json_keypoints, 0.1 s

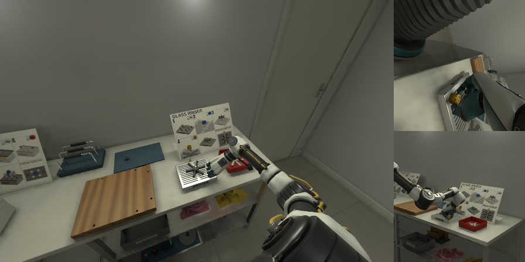R 431 -419 49, 49 9 -87, -18 98 0, 14, tips 16 26 123, 16 68 124, 6 43 73, -10 40 65, -21 39 58. Base. Head -36 36. Camera 62 -57 705, 66 -47 -59, -58 -81 0
{"arm": {"points": [371.8, -430.4, 153.1, 433.9, -436.4, 49.2, 427.8, -402.5, 49.2], "thumb": [15.8, 26.0, 123.4], "index": [16.0, 67.5, 124.0], "middle": [6.1, 43.3, 72.8], "ring": [-9.8, 40.4, 64.8], "little": [-21.4, 38.9, 58.4]}, "base": [0.0, 0.0, 0.000], "head": [-0.622, 0.627]}

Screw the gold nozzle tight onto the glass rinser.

{"arm": {"points": [371.9, -430.2, 150.6, 435.1, -441.9, 46.6, 427.0, -397.0, 46.7], "thumb": [14.7, 18.5, 124.2], "index": [14.8, 74.7, 125.3], "middle": [5.8, 43.8, 73.5], "ring": [-9.9, 40.4, 65.1], "little": [-20.8, 38.9, 59.3]}, "head": [-0.620, 0.626]}
